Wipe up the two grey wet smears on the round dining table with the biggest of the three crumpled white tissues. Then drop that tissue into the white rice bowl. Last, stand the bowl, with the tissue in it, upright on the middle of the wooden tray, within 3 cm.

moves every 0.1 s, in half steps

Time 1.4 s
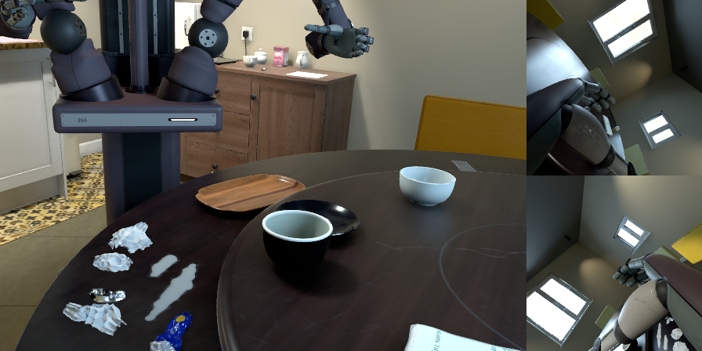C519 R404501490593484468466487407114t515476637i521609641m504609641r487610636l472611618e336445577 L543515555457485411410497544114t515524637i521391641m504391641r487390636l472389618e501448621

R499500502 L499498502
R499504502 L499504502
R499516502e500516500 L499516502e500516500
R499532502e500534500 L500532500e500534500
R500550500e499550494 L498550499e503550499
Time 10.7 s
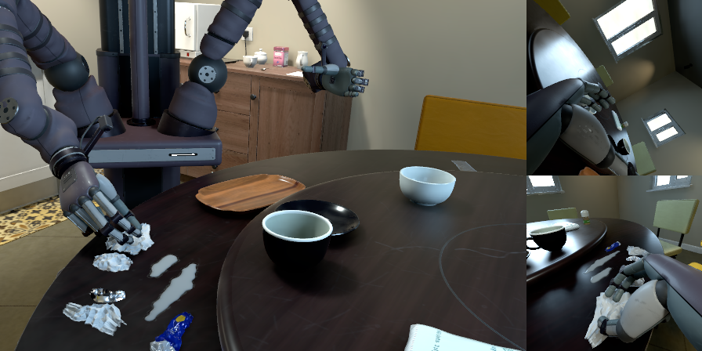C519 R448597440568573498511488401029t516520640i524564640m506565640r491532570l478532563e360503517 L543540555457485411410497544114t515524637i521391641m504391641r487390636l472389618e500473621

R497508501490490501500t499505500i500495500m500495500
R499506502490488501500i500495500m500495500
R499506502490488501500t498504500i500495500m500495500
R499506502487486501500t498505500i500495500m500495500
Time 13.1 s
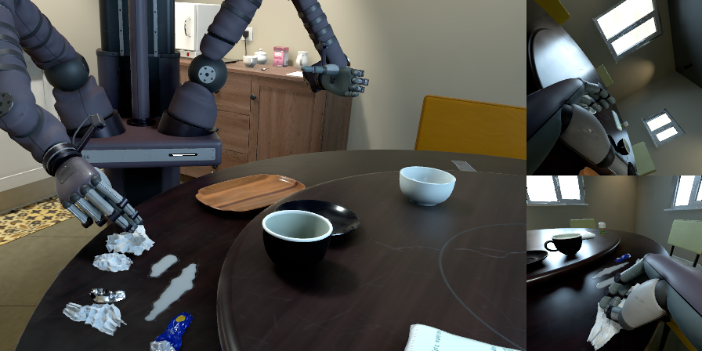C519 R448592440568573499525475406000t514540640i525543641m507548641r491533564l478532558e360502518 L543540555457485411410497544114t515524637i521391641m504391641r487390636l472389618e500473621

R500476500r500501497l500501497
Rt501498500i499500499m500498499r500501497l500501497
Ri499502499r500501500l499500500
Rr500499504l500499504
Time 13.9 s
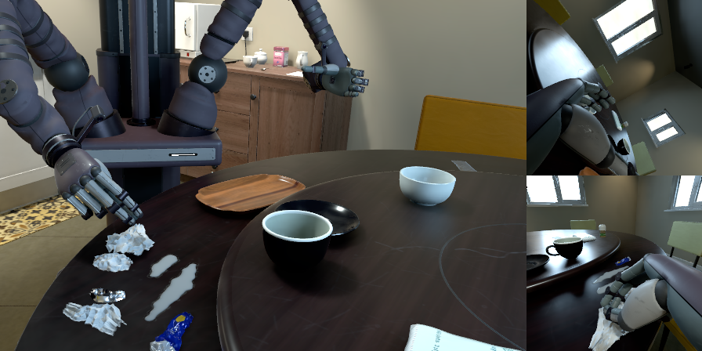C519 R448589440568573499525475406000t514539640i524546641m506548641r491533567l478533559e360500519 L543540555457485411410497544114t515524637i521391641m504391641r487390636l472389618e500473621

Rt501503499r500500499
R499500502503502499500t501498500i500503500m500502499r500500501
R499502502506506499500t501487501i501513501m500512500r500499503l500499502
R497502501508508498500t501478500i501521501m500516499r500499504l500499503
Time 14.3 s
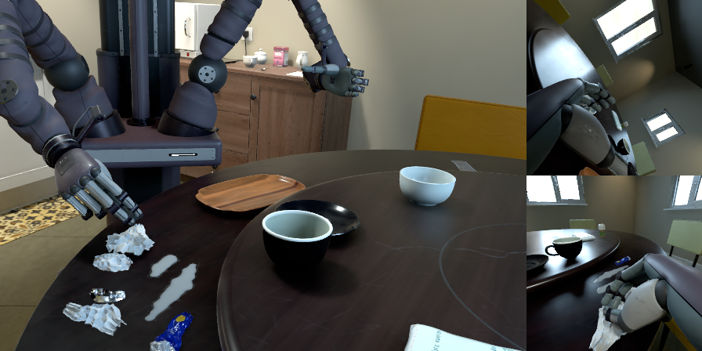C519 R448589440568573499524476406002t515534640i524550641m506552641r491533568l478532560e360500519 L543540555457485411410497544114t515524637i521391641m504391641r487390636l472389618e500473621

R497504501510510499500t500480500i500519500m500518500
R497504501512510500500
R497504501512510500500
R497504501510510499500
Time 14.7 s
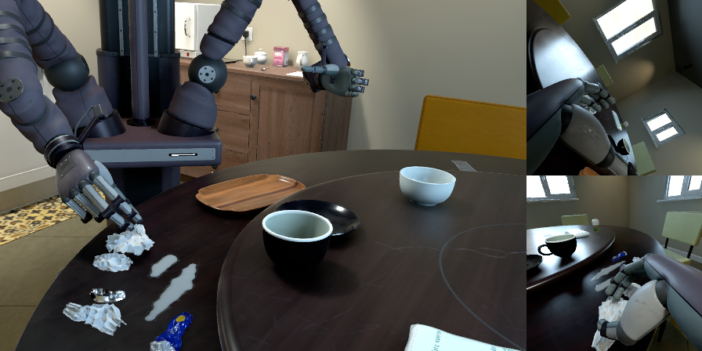C519 R448590440568573500518482403039t515515640i524569641m506569641r491532570l478532562e362499519 L543540555457485411410497544114t515524637i521391641m504391641r487390636l472389618e500473621

R497504501510510499500
R499504502511510497500
R499504502510510499500
R497506501507508500500
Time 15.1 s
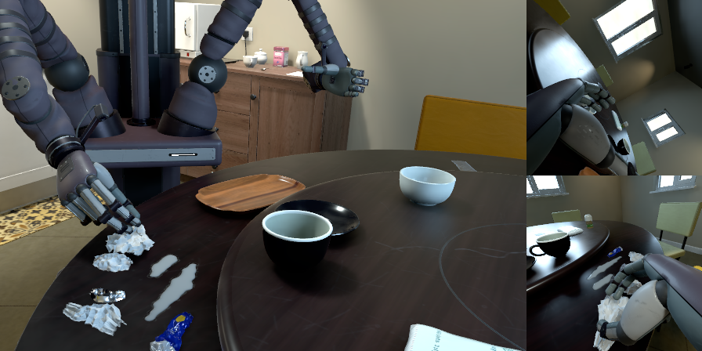C519 R448591440569572500512489401040t515514640i524569641m506570641r491532570l478532562e363499520 L543540555457485411410497544114t515524637i521391641m504391641r487390636l472389618e500473621

R497510501504504500500
R497512501
R499512502
R499512502
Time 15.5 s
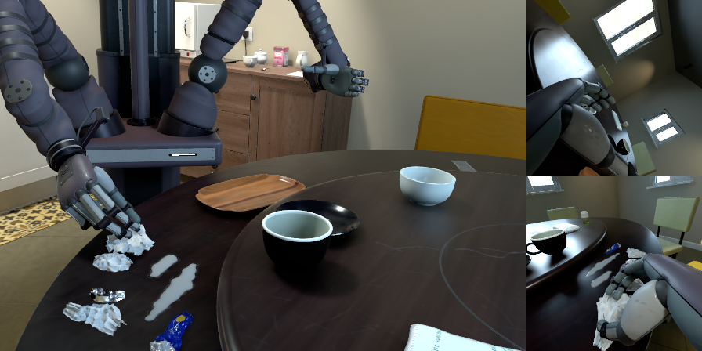C519 R448593440569572500510491401040t515514640i524569641m506570641r491532570l478532562e364499519 L543540555457485411410497544114t515524637i521391641m504391641r487390636l472389618e500473621

R497512501
R497514501
R499512502
R499514502
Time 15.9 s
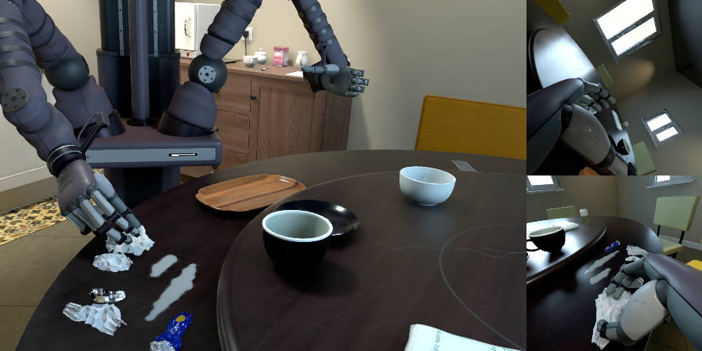C519 R447596439569572500510491401040t515514640i524569641m506570641r491532570l478532562e363501518 L543540555457485411410497544114t515524637i521391641m504391641r487390636l472389618e500473621

R499514502
R497514501
R499498502
hold
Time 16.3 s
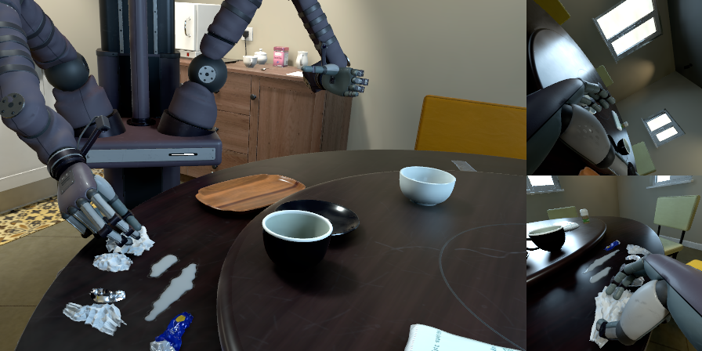C519 R448597439569572500511490401040t516515640i524569641m507569640r491532570l478532562e362502517 L543540556457485411410497544114t515524637i521391641m504391641r487390636l472389618e500473621

hold
hold
Rt499500499
Rm500501500
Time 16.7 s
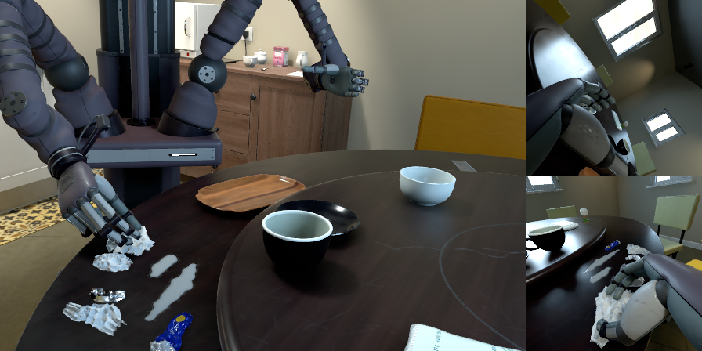C519 R448597439569572500510491401040t515514640i524569641m506569641r491532570l478532562e363502517 L543540555457485411410497544114t515524637i521391641m504391641r487390636l472389618e500473621

R496500502t500506500i500494500m500495500
R496504502498498499500t500505500
R496508502496496500500i500494500m500495500
R499510502496494500500t500504500m500495500
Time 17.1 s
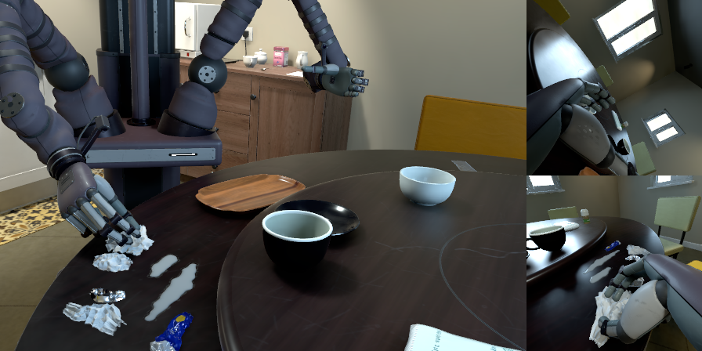C519 R447597439569572500511489401030t515519639i524563641m507566641r491532570l478532562e362502517 L543540555457485411410497544114t515524637i521391641m504391641r487390636l472389618e500473621

R499508502496494500500t500503500i499498499m500498499
R500508504496494500500t500507499i499496499m499495499r500501497l500501498
R500508504497494501500t500511498i499494498m499493498r500500496l500500497
R500506504497496501500r500500496l500500497
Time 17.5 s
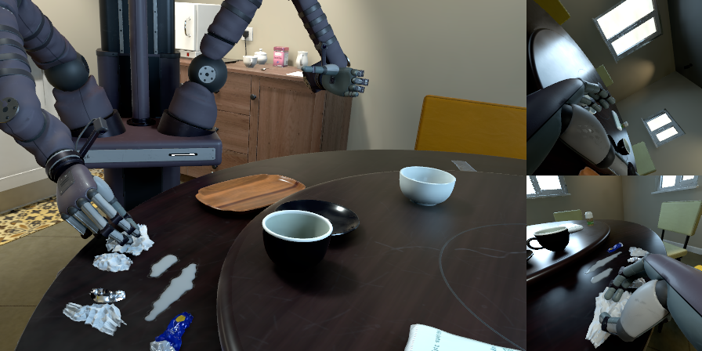C519 R448597439569572500515486402019t516527638i523558640m507564640r491533567l478532560e361503516 L543540555457485411410497544114t515524637i521391641m504391641r487390636l472389618e500473621

Ri500496499m499493499r500501496l500501497
Rt499497501i500500501m500497500r500501496l500501497
Rr500501497l500501497
Rt499496501m500498501r500501498
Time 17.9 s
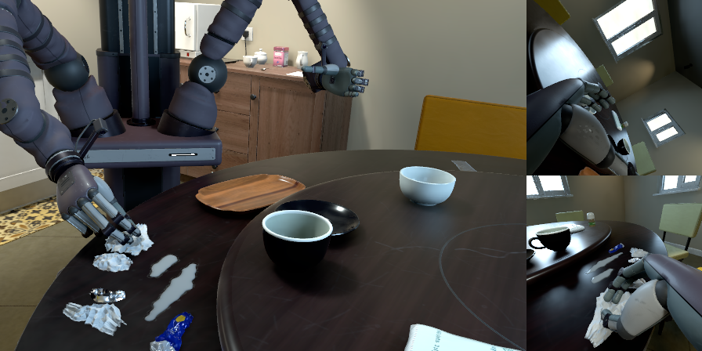C519 R448597439569572500515485402015t515529638i523556640m507561639r491533562l478533557e361504516 L543540555457485411410497544114t515524637i521391641m504391641r487390636l472389618e500473621

Rr500501500
R498500503504502500500t500496501i501502501m499499501r500500501l500500501
R499492502506504501500t500491501i501508501m500505501r500499505l500499504
R499488502507506500500t500487501i501513501m500509501r500499507l500499506
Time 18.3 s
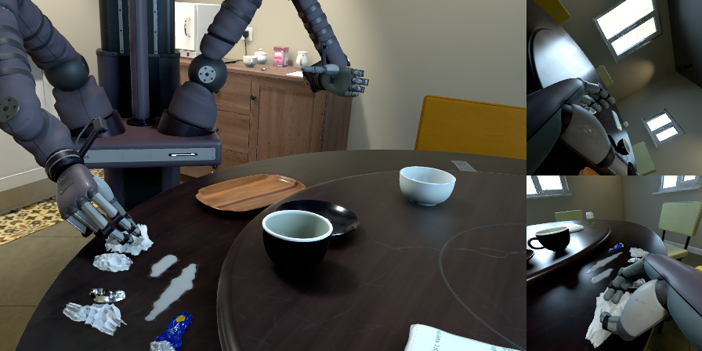C519 R447597439569572500515486402021t515524639i524560641m506562640r491534564l478533557e362503517 L543540555457485411410497544114t515524637i521391641m504391641r487390636l472389618e500473621

R499488502507508500500t500488500i500512500m500510500r500499506l500499505
R499490502506508499500
R499496502504506500500m500502500
R499502502
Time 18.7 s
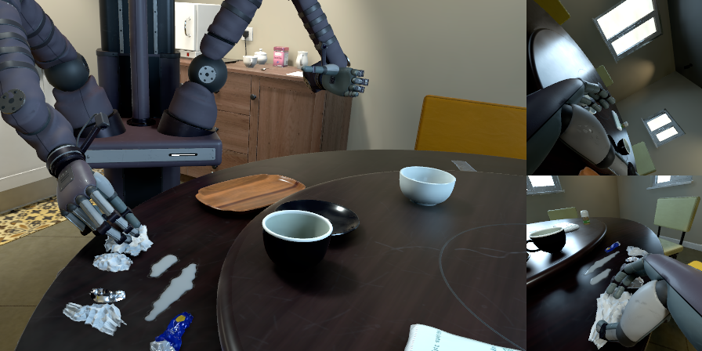C519 R447595439569572500510490401044t515513639i524571641m507572640r491533570l478532562e362501518 L543540555457485411410497544114t515524637i521391641m504391641r487390636l472389618e500473621

R499506502
R499510502
R499512502
hold
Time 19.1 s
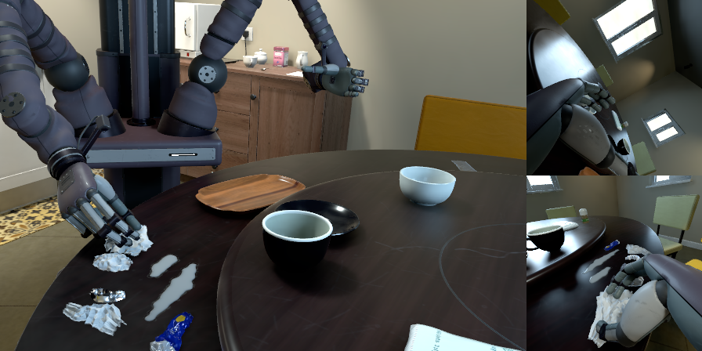C519 R448597439569572500510490401044t516512639i524571641m507571640r491533570l478532562e362502517 L543540555457485411410497544114t515524637i521391641m504391641r487390636l472389618e500473621

Rt499501500
Rm499500500
hold
hold
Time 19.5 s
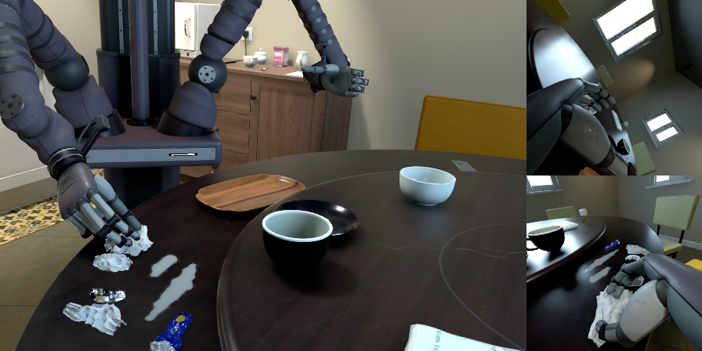C519 R448597439569572500510490401044t516513639i524571641m507572640r491533570l478532562e362502517 L543540555457485411410497544114t515524637i521391641m504391641r487390636l472389618e500473621

R497506501t499505500i500495500m500492500
R497510501497498501500m500490500
R498512503497496501500i500495500m500495500
R497512505496494500500t499504500i500495500m499495500
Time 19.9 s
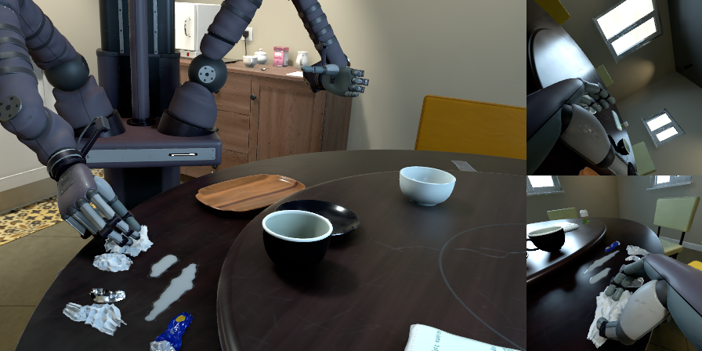C519 R448597439569572499511489401035t517516639i524566641m507567640r491533570l478532562e362503517 L543540555457485411410497544114t515524637i521391641m504391641r487390636l472389618e500473621

R499512506497494501500i500495500m499495500
R498512503494494501500t498504500
R500510504494492501500t498504500
R498510503494492501500t498502500i500498500m499499500
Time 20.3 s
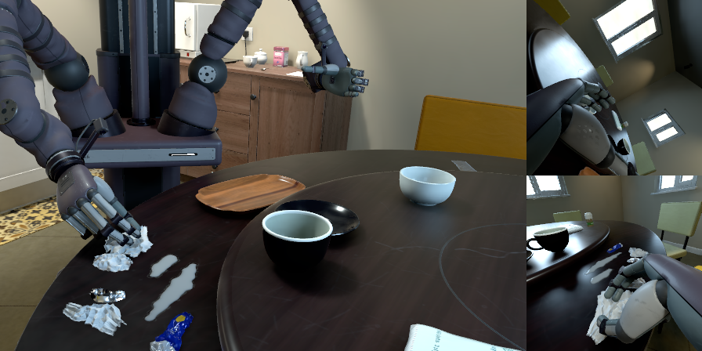C519 R448597439570572499514485402028t518520639i524561641m507565640r491533570l478532562e361504516 L543540555457485411410497544114t515524637i521391641m504391641r487390636l472389618e500473621

R498510503496494502500t498506499i500496499m499496499r500500498l500500498
R498512503497494501500t498510498i499494498m499494498r500500496l500500497
R498510503497496501500t498510498i499495498m500493498
R497510505t499507499i499496499r500501496l500501497
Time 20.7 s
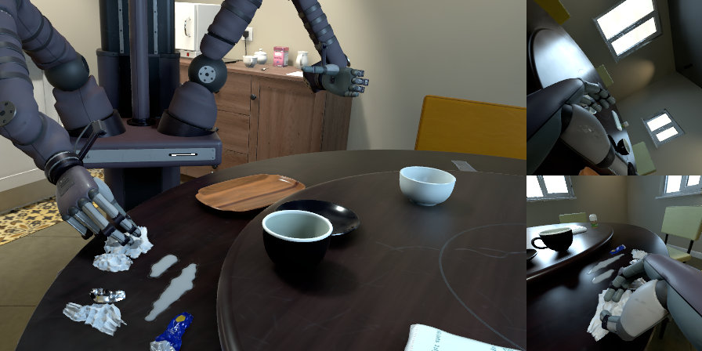C519 R448597439570572500518482403016t516529638i523556639m507564639r491533566l478532560e361504516 L543540555457485411410497544114t515524637i521391641m504391641r487390636l472389618e500473621

Rt499502500i500498500r500501496l500501497
Rt499493502i501502502m499497501l500501497
Rt499492502r500501498l500501498
Rr500500502l500500501
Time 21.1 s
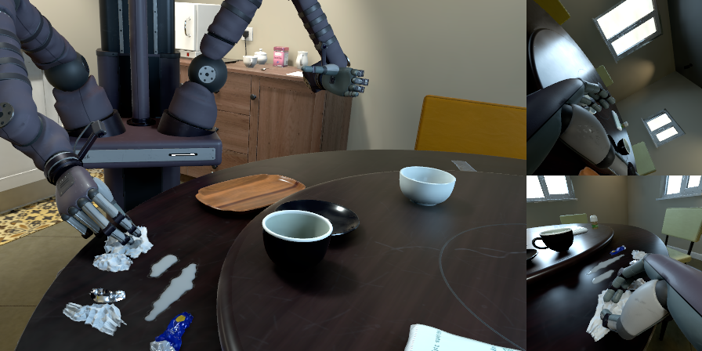C519 R448597439570572499518482403016t517528639i523556640m507562640r491534562l478533556e361504516 L543540555457485411410497544114t515524637i521391641m504391641r487390636l472389618e500473621

Rt498496501i500499500m499497500r500499504l500499503
R499510506499496502500t499501500i500497499m499495499l500499503
R499512506494492501500t499506499i499495499m499493499r500500499l500501500
R499512506492488502500t499508498i499495498m499491498r500501497l500501497
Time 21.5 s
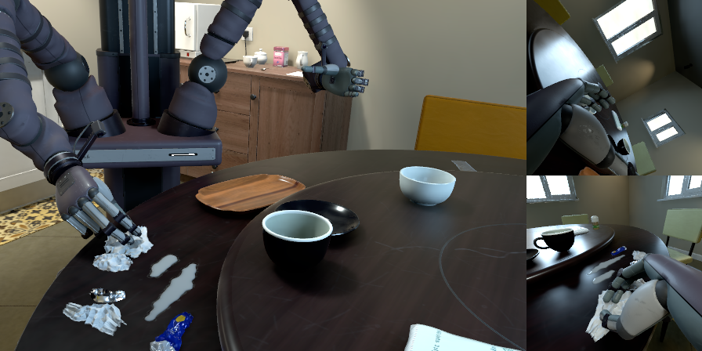C519 R448597439570572499520480404013t517529639i523553640m507562640r491533565l478533559e361505516 L543540555457485411410497544114t515524637i521391641m504391641r487390636l472389618e500473621

R500512504489486503500t499507498i499496499r500501497
R499510506487484501500t500504499m499491498r500501497l500501497
R499510506487484501500i500498500r500501497l500501497
R499510506490486501500t500502500r500501497
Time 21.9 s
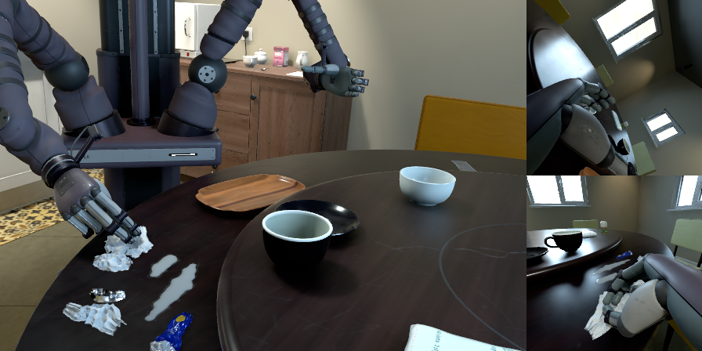C519 R448597439569572499528473408002t516536637i522549639m506558639r491535561l478534554e360506515 L543540555457485411410497544114t515524637i521391641m504391641r487390636l472389618e500473621

R497510505493490500500t500502500i500498500m500493499r500501497l499501498
Rt500502500r500501498
Rt500503500i500497500m500493499
R499510506i500497499
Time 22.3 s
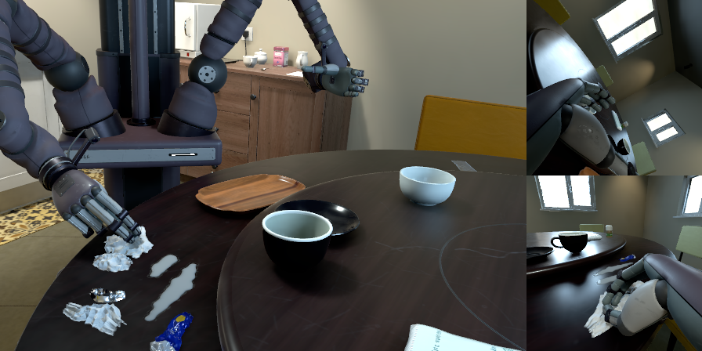C519 R447597439570572499531469410000t516537637i523548639m507556639r491536558l477535552e360507514 L543540555457485411410497544114t515524637i521391641m504391641r487390636l472389618e500473621

R499510506502498501500t500503499m499492498
Rt500504499i499496499
hold
hold
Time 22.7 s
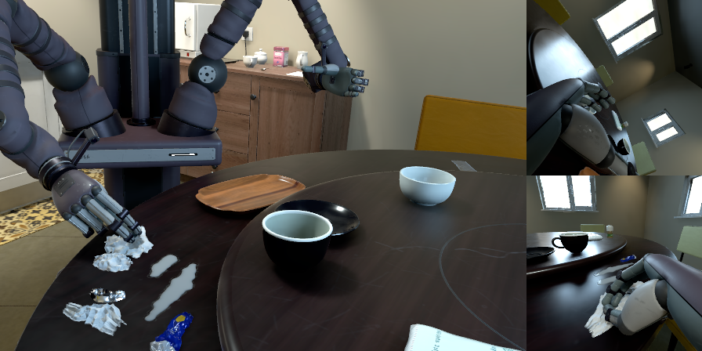C519 R448597439570572500532469411000t515538637i523547640m506555639r491536558l477535552e360507514 L543540555457485411410497544114t515524637i521391641m504391641r487390636l472389618e500473621

R499508506503502502500t501503499i499497499
R499502506504506505500t500495501i500505500m499500500r500499503l501499503
R499494506509512508500t500483502i501515501m500509501r500496508l501497507
R499484506512518510500t500477502i501517500m500514501r500498509l500498506
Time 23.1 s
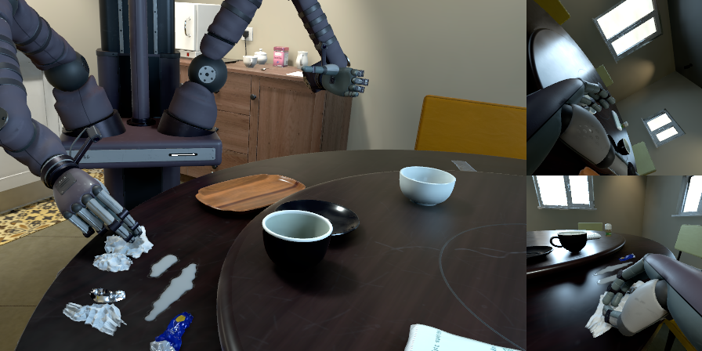C519 R448597439568573499530471409006t516534638i523554640m506557640r491534562l478534556e360506515 L543540555457485411410497544114t515524637i521391641m504391641r487390636l472389618e500473621

R501474503516524512500t499478502i501516501m500513501r500499507l500499506
R502470504519528514500t498483500i500509500r500499505l500499504
R502472504518528513500t499493500m500502500r500499503
R504480505516526512500t500501500e551458532
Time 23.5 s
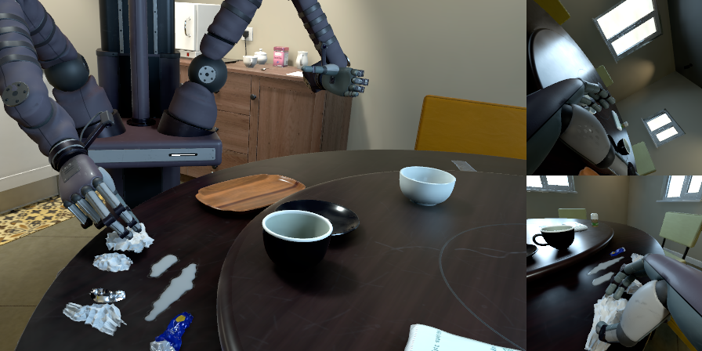C519 R448593439562578497517483403044t515511639i524569640m506570641r491532570l478532562e364499520 L543540555457485411410497544114t515524637i521391641m504391641r487390636l472389618e500473621

R502484504514526511500e591452543
R502484501512526510500t500503500e626448558
R500482500512530510500e653454572
R499478502509534508500
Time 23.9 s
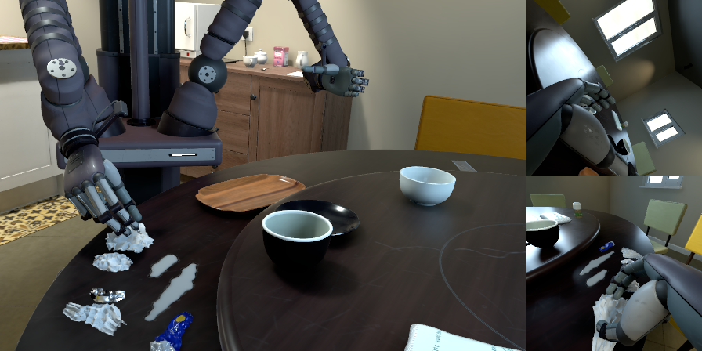C519 R448592440557582495503492400041t515514640i524570640m506570641r491532570l478532562e381491528 L543540555457485411410497544114t515524637i521391641m504391641r487390636l472389618e500473621

R499480502506538506500
R497482501500542500500
R497488501495542497500
R496494502493544493500e527494521
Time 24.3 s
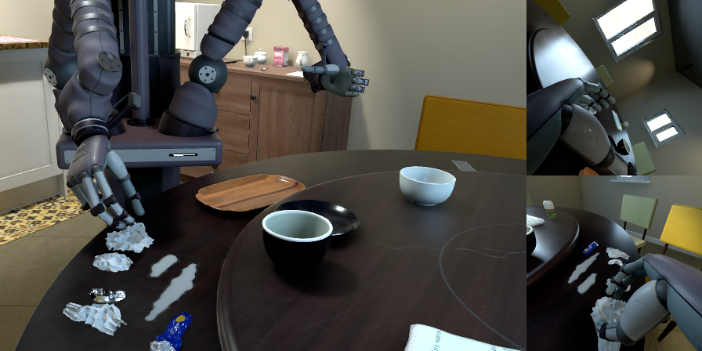C519 R448589439554582484480494402041t515514640i524570640m506570641r491532570l478532562e400488539 L543540555457485411410497544114t515524637i521391641m504391641r487390636l472389618e500473621

R497500505491542492500
R497500505492542490500
R497502505491542492500
R500502504489542491500e524510508
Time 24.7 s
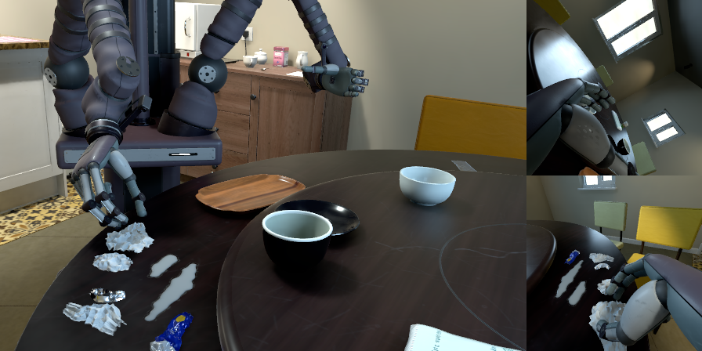C519 R447589438552578466456491411041t515514640i524570640m506570641r491532570l478532562e402487540 L543540555457485411410497544114t515524637i521391641m504391641r487390636l472389618e500473621

R500502504489542491500
R501500503492540490500
R501498503494534491500
R499498502494528494500
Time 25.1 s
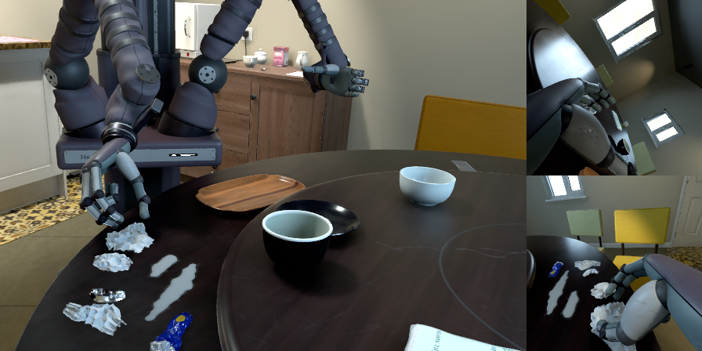C519 R447589438546574451436490424041t515514640i524570640m506570641r491532570l478532562e406489541 L543540555457485411410497544114t515524637i521391641m504391641r487390636l472389618e500473621

R499498502496520495500
R499500502497512498500
R499500502498506499500
hold
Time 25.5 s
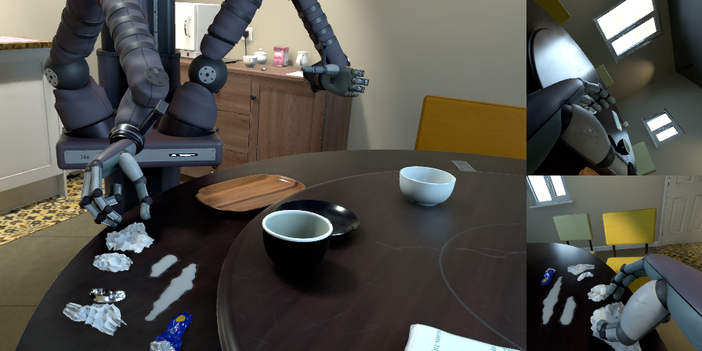C519 R447589438543572445429489431041t515514640i524570640m506570641r491532570l478532562e408491542 L543540555457485411410497544114t515524637i521391641m504391641r487390636l472389618e500473621

hold
hold
R497502501
R496510500498500499500
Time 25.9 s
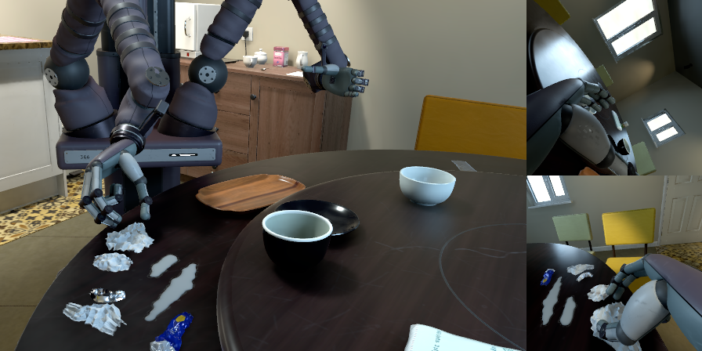C519 R447589438543572445428489431041t515514640i524570640m506570641r491532570l478532562e408491542 L543540555457485411410497544114t515524637i521391641m504391641r487390636l472389618e500473621

R497520498
R497526498
R497528498498498499500
R497526498
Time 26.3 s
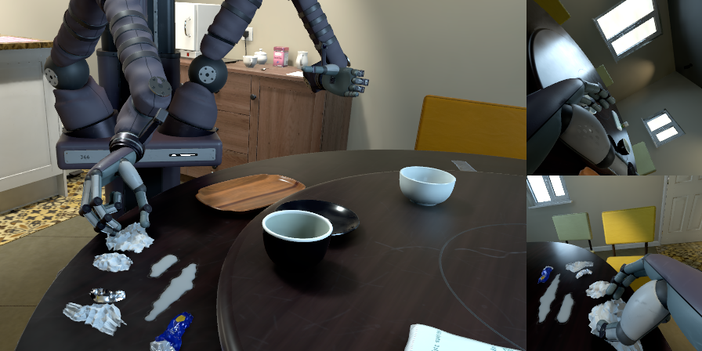C519 R447593437543571444428489431041t515514640i524570640m506570641r491532570l478532562e410493541 L543540555457485411410497544114t515524637i521391641m504391641r487390636l472389618e500473621

R498522499
R497518501
R497514501
R497512501
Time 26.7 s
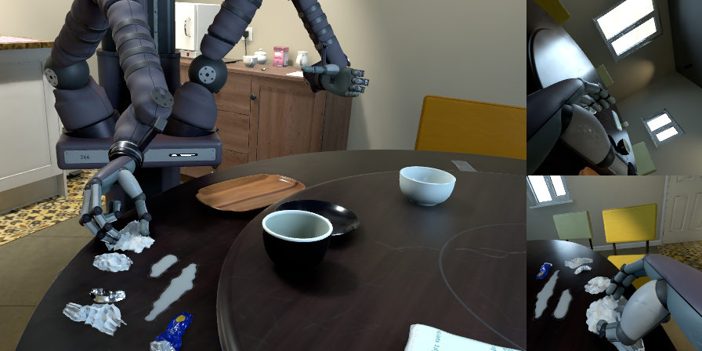C519 R447596437544571444429489431041t515514640i524570640m506570641r491532570l478532562e412496540 L543540555457485411410497544114t515524637i521391641m504391641r487390636l472389618e500473621

hold
hold
hold
R499506502t498504500i500496500m500495500
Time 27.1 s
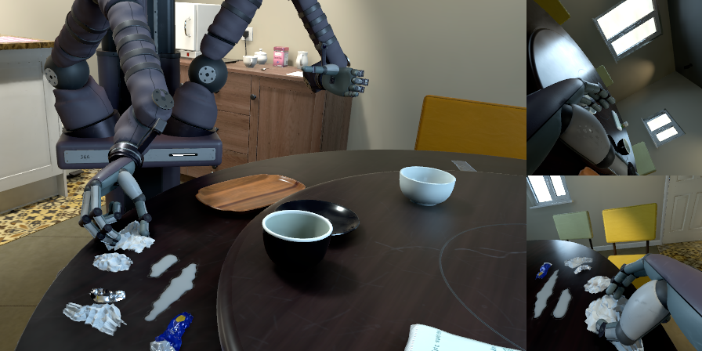C519 R447597437544570444429489431041t516514640i524570640m506570640r491532570l478532562e412496540 L543540555457485411410497544114t515524637i521391641m504391641r487390636l472389618e500473621

R499508502499498502500
R499508502498496503500t498505500i500496500
R501508503498496503500t498504500i500496500m499495500
R499506502497494505500t498504500i500496500
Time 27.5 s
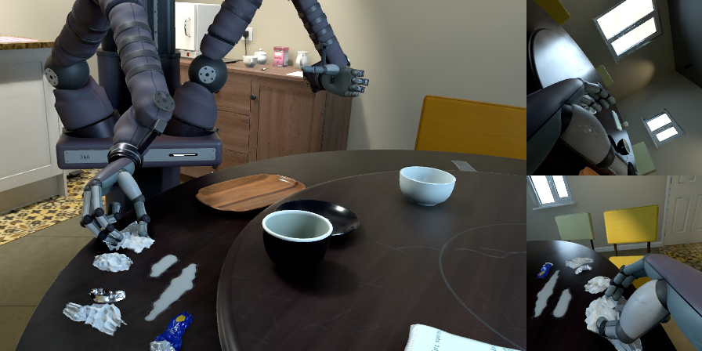C519 R447597437544570444430487430033t517518640i524564640m507567640r491532570l478532562e413496540 L543540555457485411410497544114t515524637i521391641m504391641r487390636l472389618e500473621

R499506502497494505500t498504500i500495500m500495500
R501506503497492505500t498504500i500495500m500495500
R499506502496492507500t498505500i500495500m500495500
R497506501496492507500i500495500m500495500
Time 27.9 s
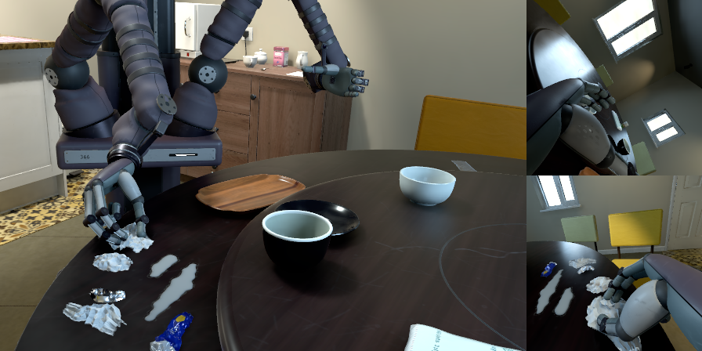C519 R447597437544570444433483427023t518522640i524558640m507562641r491532570l478532562e414497541 L543540555457485411410497544114t515524637i521391641m504391641r487390636l472389618e500473621

R496506502495490508500t497505500i500495500m500495500
R498506503494488510500t497505500i500495500m499495500
R498506503493486512500t497505500i500495500m499494500
R498506503491484514500t497505500i500495500m500494500
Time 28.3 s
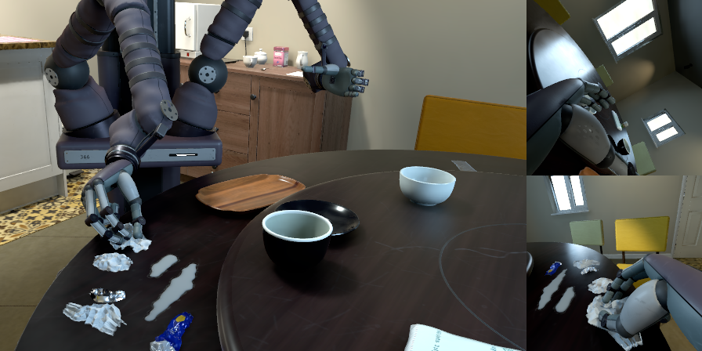C519 R447597436544570444439477424012t518528640i524551641m506559641r491532570l478532562e416497541 L543540555457485411410497544114t515524637i521391641m504391641r487390636l472389618e500473621

R498506503493486512500t497505500i500495500m500494499
R499508502494488510500t497505500i500495500m500493499
R499506502496492507500t497505500i500495500m499493499
R498506503497494505500t498505500i500495500
